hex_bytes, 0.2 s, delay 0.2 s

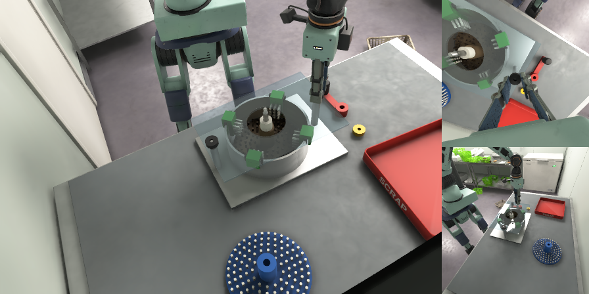R 139 586 577, 1 100 0, 40 0 92, 27. Base. Camera 1578, -12 80 59, 99 14 0

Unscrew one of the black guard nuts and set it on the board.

8027FC7F97F27F8250DB7800800800
